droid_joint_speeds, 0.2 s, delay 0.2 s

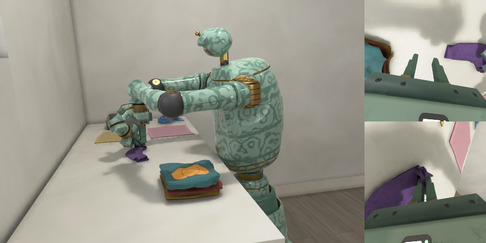R joints 106 1 -136 55 -114 132 -148, 521 -205 835, -44 -61 -66, -39 -53 75, 6. L joints 101 24 -84 98 -130 118 45, 500 72 933, 0 0 -100, 17 -99 0, 35. Torso joints 239. Base. Camera 506 1372 1282, -13 -97 -22, -99 15 -6

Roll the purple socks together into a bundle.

[0.00, -0.04, -0.05, -0.05, 0.00, 0.05, -0.05, 0.84, 0.00, 0.00, 0.00, 0.00, 0.00, 0.00, 0.00, 0.69, 0.000, 0.000, 0.000, 0.00]
